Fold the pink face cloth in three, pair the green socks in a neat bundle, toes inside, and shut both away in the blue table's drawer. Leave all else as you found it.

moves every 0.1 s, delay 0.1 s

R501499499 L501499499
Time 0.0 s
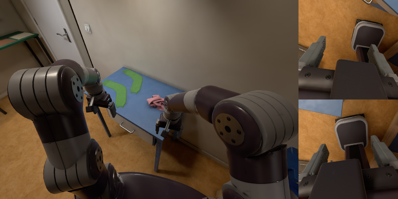C546 R522644329500600500598500479094e541543279 L441631349500600499598500479094e455538291 E513546

E491509
E471527
E452546
E447550
E461537
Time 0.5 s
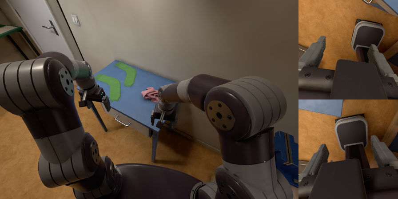C550 R514642332500600500599500487094e537541284 L431630345500600499599500487094e450536288 E508551

hold
hold
hold
hold
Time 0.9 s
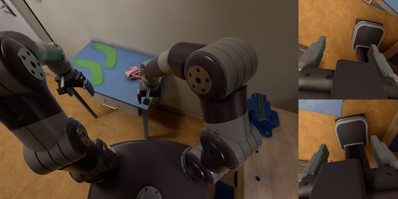C558 R500640335500600500600500501094e529539290 L417627336500600499600500501094e442534283 E500558

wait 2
R500499499
R500495499e500496500 L500495499e500496500
R501489499e500489500 L500488499e500489500
R501481499e500482500 L501480499e500482500
R501475499e501478499 L501475499e501478499
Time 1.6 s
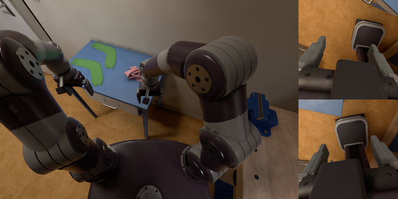C558 R499640335500600500600500501094e529538290 L416627336500600499600500501094e442534282 E500558

R501472499e502476497 L501472499e501477498
R501475499e501477499 L501474499e501478498
R501478499e500478500 L501477499e500478499
R501479499e500479500 L501478499e500478500
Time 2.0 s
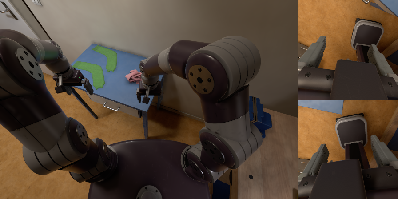C558 R500638335500600500600500501094e530538289 L416625336500600499600500501094e443534282 E500558

R500478499e500479500 L501478499e500478500
R501477499e500478500 L501478499e500479500
R501478499e500478500 L501479499e500479500
R501478499e500479500 L501477499e500478500
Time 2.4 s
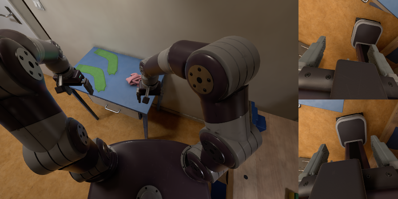C558 R499638335500600500600500501094e530538289 L416625336500600499600500501094e443534282 E500558

R500478499e500479500 L501477499e500478500
R501479499e500479500 L500478499e500479500
R501484499e499480502 L500484499e499480502
R501491499e498486503 L501490499e499486502
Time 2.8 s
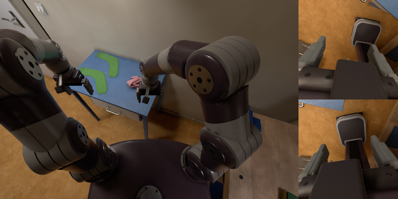C558 R499638335500600500600500501094e529538289 L416625336500600499600500501094e443534282 E500558

hold
L501499499
R501498499
hold
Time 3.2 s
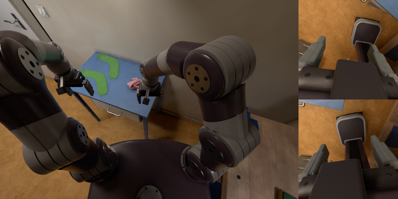C558 R500640335500600500600500501094e529539290 L416627336500600499600500501094e442534282 E500558

hold
B502503498
B507510491
B513520483
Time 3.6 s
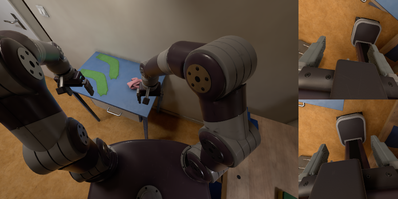C558 R499640335500600500600500501094e529538290 L416627336500600499600500501094e442534283 E500558

B520530474
B527539467
B533547460
B536552456
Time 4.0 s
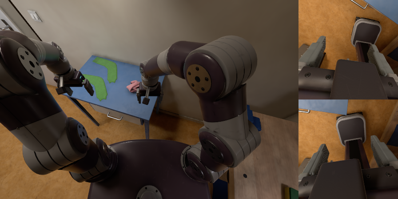C558 R499640335499600500600501501094e528538291 L416627336500600500600500501094e441534284 E500558

B538554453
B539555452
B539554452
B537552455
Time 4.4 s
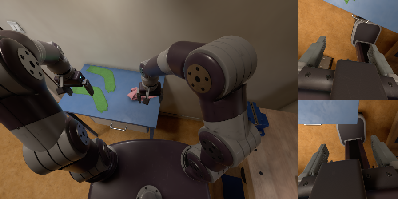C558 R500640335500600500600500501094e529538290 L416627336500600499600500501094e443534283 E500558

B533547460
B528540465
B522532472
B515522481
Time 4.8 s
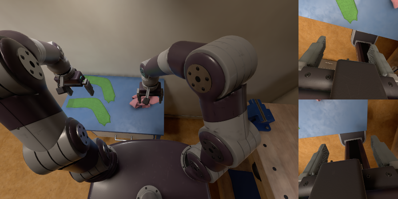C558 R500640335500600500600500501094e531538289 L417627336500600499600500501094e444534282 E500558

B508512490
hold
hold
hold
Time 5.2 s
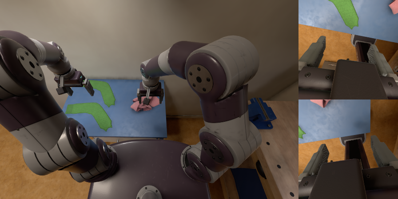C558 R500640334500600500600500501094e530538289 L417627335500600499600500501094e444534281 E500558

hold
hold
hold
hold
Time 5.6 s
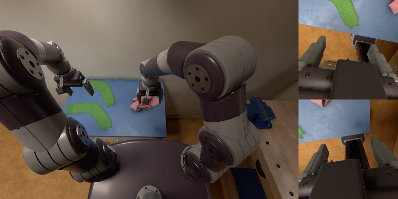C558 R500640335500600500600500501094e529539290 L416627336500600499600500501094e442534283 E500558

hold
R509520514500493500488
R515542530500486500476
R519554538500483500500
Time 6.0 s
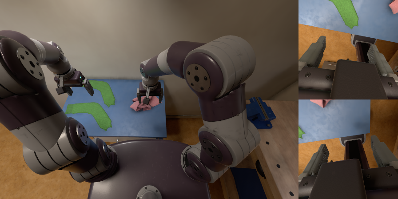C558 R500643337500600500600500505083e528540293 L416627336500600499600500501094e442534283 E500558

R519553538501483500487
R520552537501483500500
R520552536501483500488
R520552537501483501500
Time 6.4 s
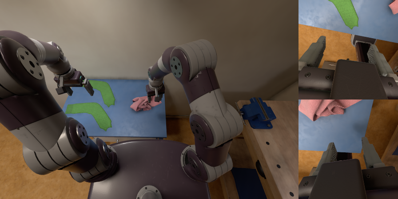C558 R508665353500600499596500528057e526554312 L416627336500600499600500501094e442534282 E500558

R519553538501483501488
R519553538502483500500
R518549535502484500500
R512531522502489500500
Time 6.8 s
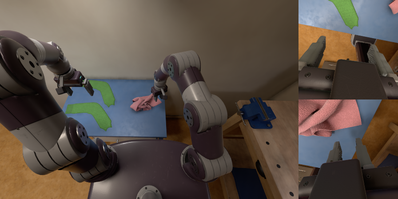C558 R515687369500600499586501551033e527575329 L416627336500600499600500501094e442534282 E500558

R506511508
hold
hold
hold
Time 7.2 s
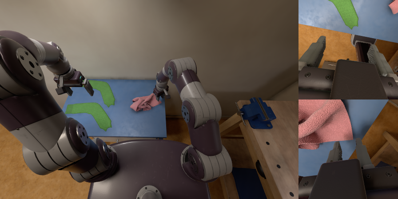C558 R518695374500600500581500559033e529583333 L416627336500600499600500501094e442534282 E500558

R500500500
R501507500
R501520499
R502529499
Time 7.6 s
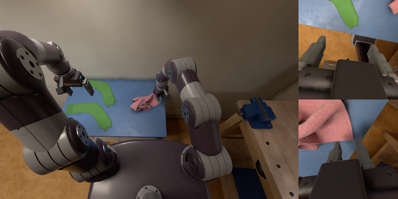C558 R518696375500600500581500559033e529584333 L416627336500600499600500501094e442534282 E500558

R501529499
R501523499
R501515499
R501507499
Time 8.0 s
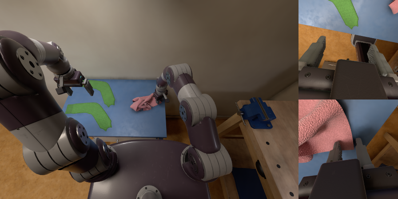C558 R518707375500600500581500559033e528593335 L416627336500600499600500501094e442534282 E500558

hold
hold
hold
hold
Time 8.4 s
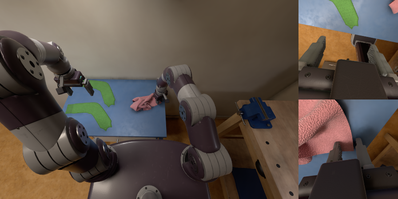C558 R518708376499600500581501559033e529594337 L416627336500600499600500501094e442534283 E500558

R499506497500500499489
R497505496500500499478
R497504495
R497504495500500499495
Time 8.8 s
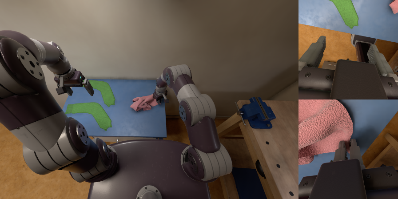C558 R517708375499600500581501559011e528594336 L416627336500600499600500501094e442534283 E500558

R496504494500500500495
R496503494
R497502494
R498499495
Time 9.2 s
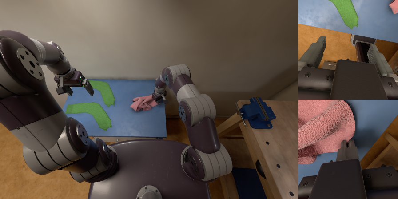C558 R516708374499600501581500559004e527593335 L416627336500600499600500501094e442534282 E500558

R498486495
R498471496
R501462499500497500500
R506461503500493500500
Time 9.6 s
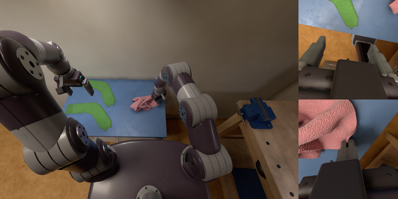C558 R515702372499600500581500559004e526588333 L416627336500600499600500501094e442534282 E500558

R513464509499488500500
R519468513499485500500
R522472515500483500500
R522473516500483500500
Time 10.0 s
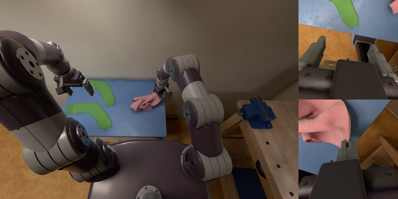C558 R519688376499600500571501570003e530578331 L416627336500600499600500501094e442534282 E500558

R522474515500482499500
R520475514500484499500
R513484509500490500500
R505493503500496500500
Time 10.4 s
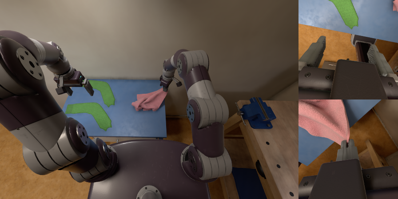C558 R528677382500600500552500586003e536573331 L416627336500600499600500501094e442534282 E500558

hold
hold
hold
hold
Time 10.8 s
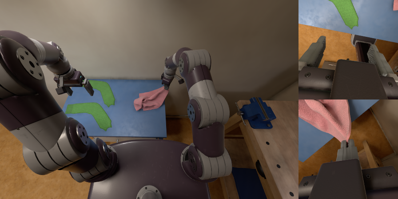C558 R529675383500600500549500587003e537573331 L416627336500600499600500501094e442534282 E500558

hold
R501499498
hold
hold
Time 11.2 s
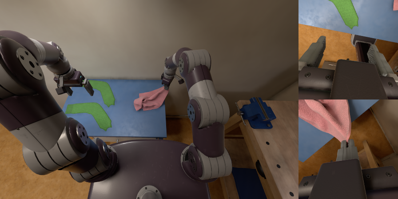C558 R529676383500600500549500587003e537573331 L416627336500600499600500501094e442534282 E500558

hold
L517515513500510500492
L533532526500519500485
L541541533500524500500
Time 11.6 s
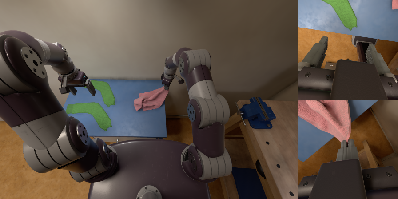C558 R529675383500600500549500587003e537573331 L421631340500600499600500492079e442535284 E500558

L542540534501525500492
L542539533502525500500
L541539532502525499493
L541539532501525499500
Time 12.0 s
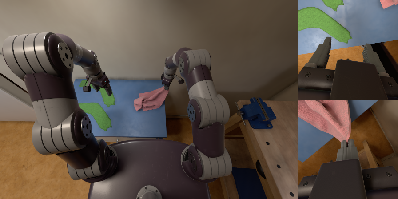C558 R529676383500600500549500587003e537573330 L437648353499600499591500458064e445542300 E500558

L542540533501524499492
L542540533502524499500
L542539533502525499492
L542539533502525500500
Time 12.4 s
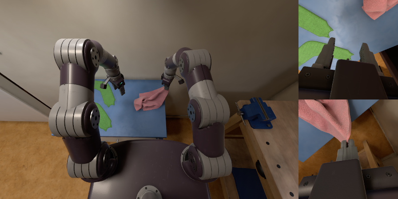C558 R529676383500600500549500587003e537573330 L454665367500600498571499430048e452555317 E500558

L542540533502525500493
L541540532502524499500
L541539533501524499492
L541539533502525499500
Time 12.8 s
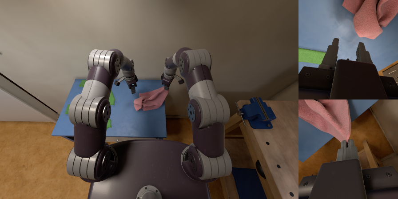C558 R529675383500600500549500587003e537573330 L470681380499600499543499410033e461573329 E500558

L539537531502524499500
L525524519502515499500
L510509507
hold
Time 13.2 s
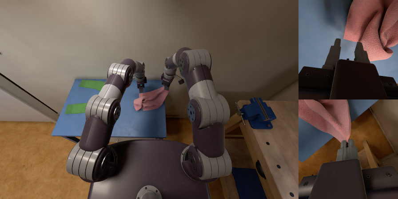C558 R529676382500600500549500587003e536573330 L483694390500600499518499402033e469594336 E500558

hold
hold
hold
L499514499
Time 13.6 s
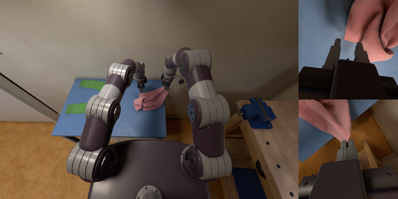C558 R529675383500600500549500587003e537573330 L483694391500600500518500402033e470594336 E500558

L499528497
L499533497
L499528498
R500499499 L499520498
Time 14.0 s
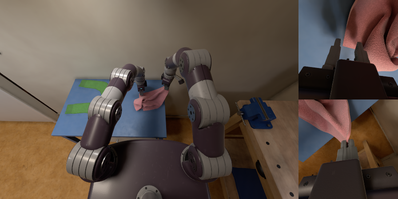C558 R529676383500600500549500587003e537573330 L483705390500600500518500402033e470601337 E500558

L500511498
L500504499
hold
hold
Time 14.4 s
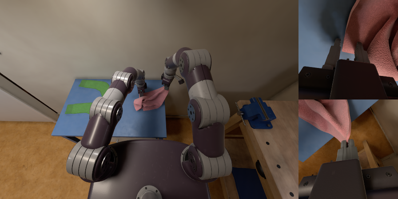C558 R529675383500600500549500587003e537573330 L482709390500600500518500402033e470607338 E500558

hold
L500501497500500500489
L501501495500500500478
L501501493
L501502492500500500494
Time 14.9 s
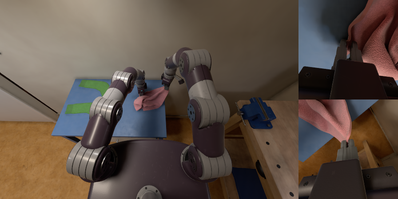C558 R529675383500600500549500587003e537573330 L483709390500600500518500402011e470606338 E500558

L501501492500500500495
L501502492
L500501493
L500497494
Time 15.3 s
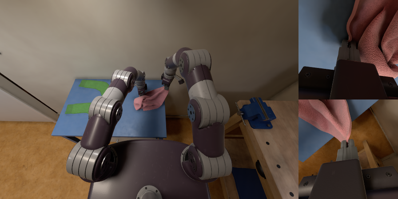C558 R529676383500600500549500587003e537573330 L483709387500600501518501402005e470604337 E500558

L500484493
L501472492
L501476494
hold
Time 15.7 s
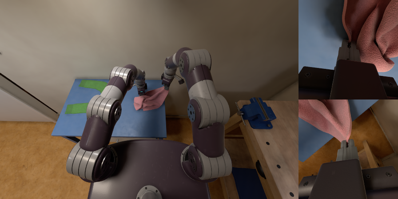C558 R529676383500600500549500587003e537573330 L483704385500600501518501402005e471597336 E500558

L500497498
hold
hold
hold
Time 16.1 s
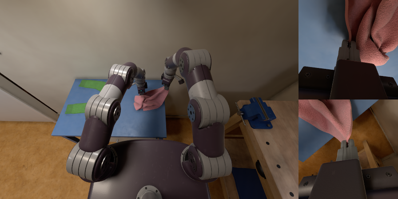C558 R529676383500600500549500587003e537573330 L484701384500600500518500402005e471594335 E500558

hold
hold
L499498499
hold
hold
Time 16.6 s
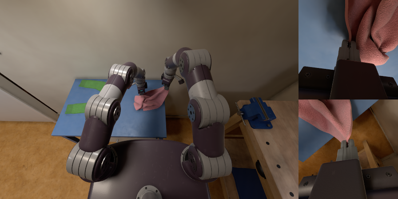C558 R529676383500600500549500587003e537573330 L483701384500600500518500402005e471594335 E500558

L500499498
hold
hold
R497491484500497500500 L493480484500501500500
R494482469500494500500 L486462469500502500500
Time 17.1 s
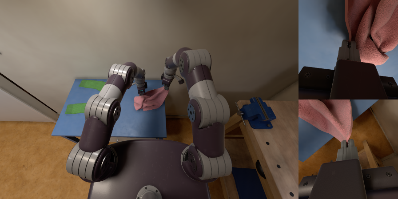C558 R529676383500600500549500587003e537573330 L483701384500600500518500402005e471594335 E500558

R493477461500492500500 L483451461500503500500
R492477460500492500500 L483451459499503500500
R493478462499492500500 L483452461499503500500
R493479463499492500500 L482453462499503501500
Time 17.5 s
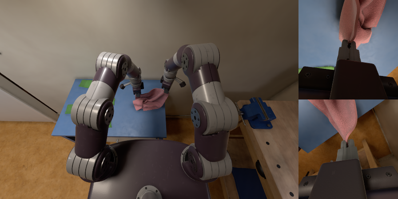C558 R527668369500600501540500592003e536561321 L478683371501600501514501401005e467572327 E500558

R493479462499492500500 L482454461499503501500
R493477461499492500500 L482454459
R492475458499492500500 L481454456498503500500
R491473455499491500500 L480456454497503500500
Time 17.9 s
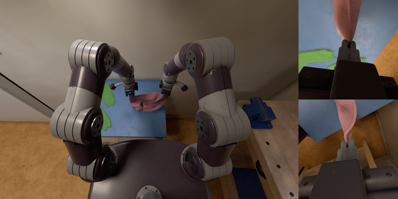C558 R524659354500600500530500595003e535550309 L470665355500600501511501401005e462552311 E500558

R491470452499490500500 L478460451496503501500
R491467450499490500500 L477463449496504501500
R490466448499490500500 L477464447496504501500
R490465447499489500500 L476465446495504500500
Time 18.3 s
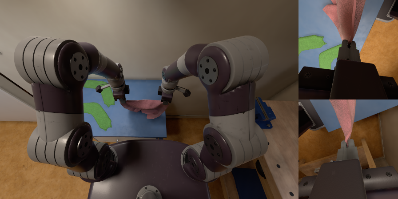C558 R520647335500600501517499599003e536539291 L462648336500600498506498400005e456538290 E500558

R490464447499489500500 L476467445495504500500
R491467450499490500500 L478469449495503500500
R495479468498493500500 L486480466496502501500
R499492487e505500491 L494492487e500492493
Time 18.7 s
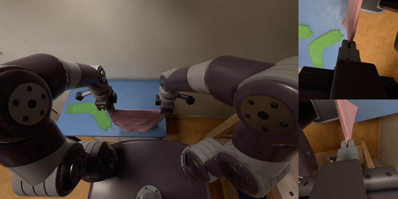C558 R516633315500600502503498600003e544532268 L453634315501600494501494400005e452532266 E500558

hold
R501501503499500500500
hold
hold
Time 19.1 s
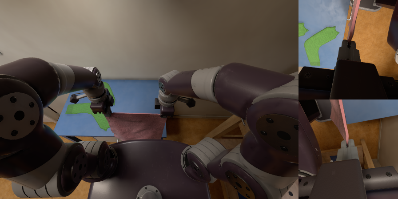C558 R516632311499600500500500600003e545533265 L451633311501600492500492400005e452531263 E500558

hold
hold
hold
hold
